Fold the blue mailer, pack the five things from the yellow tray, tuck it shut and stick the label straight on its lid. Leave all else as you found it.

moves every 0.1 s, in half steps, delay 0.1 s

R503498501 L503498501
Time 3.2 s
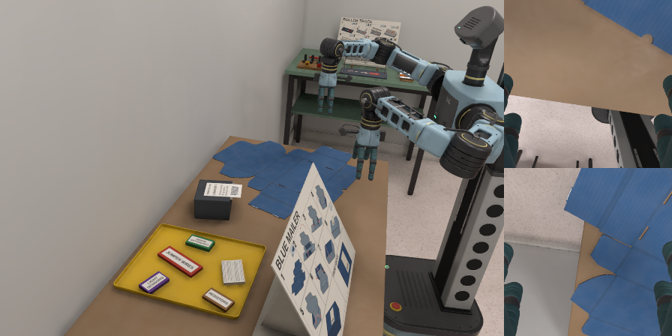C530 R579649644500600500487500401112t519434631i519566631m481566631r481434631e640605689 L595660541500600500513500599112t519566631i519434631m481434631r481566631e637616478

R503494501 L503494501
R503480501e498482497 L503480501e498482501
R503462501e498466497 L503462501e497464502
R503446501e498450497 L503446501e497450502
R503442501e498446497 L503442501e497446502
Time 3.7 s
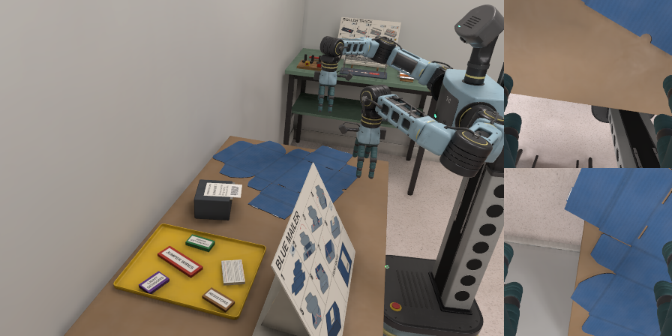C530 R579646644500600500487500401112t519434631i519566631m481566631r481434631e641603689 L595657541500600500513500599112t519566631i519434631m481434631r481566631e637614478

R503448501e499448498 L503448501e498448501
R503464501e497462499 L501464502e498460501
hold
hold
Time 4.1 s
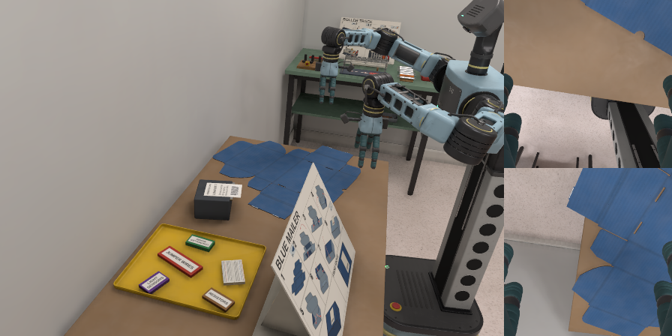C530 R579638644500600500487500401112t519434631i519566631m481566631r481434631e641595689 L595649541500600500513500599112t519566631i519434631m481434631r481566631e637606478

hold
hold
B500501499
B501508494
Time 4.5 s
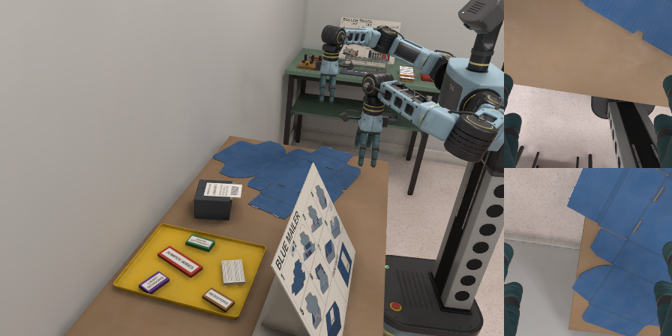C530 R579637644500600500487500401112t519434631i519566631m481566631r481434631e640594689 L595648541500600500513500599112t519566631i519434631m481434631r481566631e637604478

B503519485
L501500494 B506531475
B508541466
B509550460
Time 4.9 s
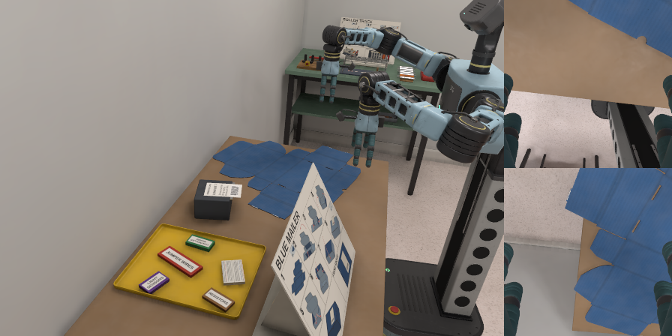C530 R580637642500600500482500402112t519434631i519566631m481566631r481434631e642594685 L590648539500600500518500598112t519566631i519434631m481434631r481566631e630604474

B511556455
B512560451
B512561450
R500500500 B512559452
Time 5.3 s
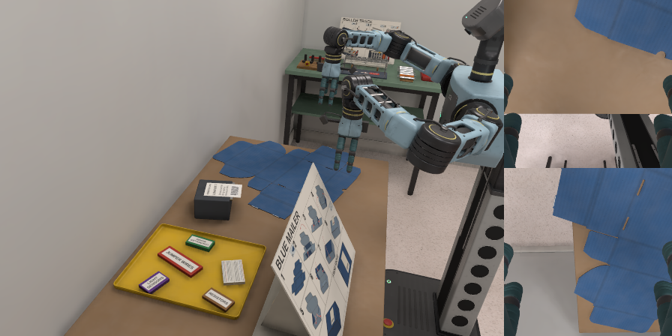C530 R580637635500600500468500405112t519434631i519566631m481566631r481434631e647594670 L576648531500600500531500595112t519566631i519434631m481434631r481566631e608604462

B511555456
B509549460
B507540467
B505530476
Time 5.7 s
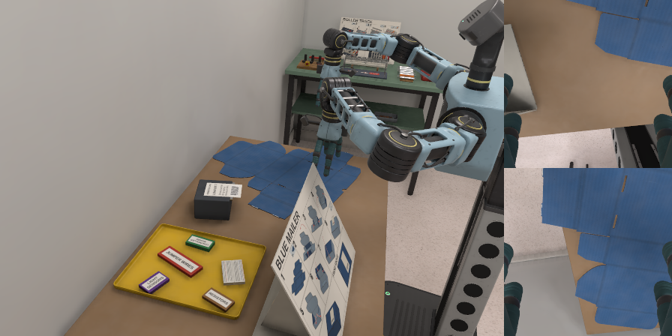C530 R578637628500600500457500410112t519434631i519566631m481566631r481434631e651594654 L561649525501600500543500590112t519566631i519434631m481434631r481566631e584604453

B503518486
hold
hold
hold
